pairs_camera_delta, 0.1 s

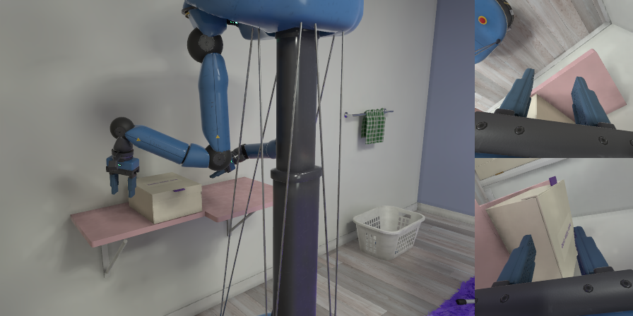R -125 57 1595, -75 40 -52, -28 -91 -31, 53. L -390 114 1152, -11 93 35, -97 -17 15, 52. Base. Camera 556, -1 -98 -21

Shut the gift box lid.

R: position x=+15 y=-11 z=+5 rotation rx=+1.4 ry=+0.3 rz=-1.7 grip=+3 | L: position x=+0 y=-1 z=+0 grip=+2 | base forward=+0 left=+0 turn_left=+0.0
